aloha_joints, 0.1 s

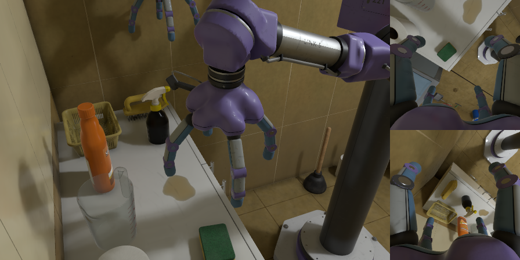R joints -10 115 101 139 -89 -30, 487 -554 309, 0 0 -100, 40 92 0, 195, tips 0 -110 179, 109 0 179, 0 109 179, -109 0 179. L joints 64 -20 45 50 -142 137, 737 13 235, -1 -5 -100, -42 -91 5, 180, tips 0 100 179, 100 0 179, 0 -100 179, -100 0 179. Camera 1081 394 674, -49 -65 -58, -79 61 -2
[1.120, -0.348, 0.786, 0.871, -2.485, 2.395, 0.92, 0.000, 0.100, 0.179, 0.100, 0.000, 0.179, 0.000, -0.100, 0.179, -0.100, 0.000, 0.179, -0.179, 2.007, 1.771, 2.426, -1.561, -0.515, 1.00, 0.000, -0.110, 0.179, 0.109, 0.000, 0.179, 0.000, 0.109, 0.179, -0.109, 0.000, 0.179]

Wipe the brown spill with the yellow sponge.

[1.080, -0.301, 0.791, 0.962, -2.393, 2.277, 0.85, 0.000, 0.094, 0.179, 0.089, 0.000, 0.179, 0.000, -0.089, 0.179, -0.089, 0.000, 0.179, -0.180, 2.008, 1.771, 2.426, -1.560, -0.515, 1.00, 0.000, -0.110, 0.179, 0.109, 0.000, 0.179, 0.000, 0.109, 0.179, -0.109, 0.000, 0.179]
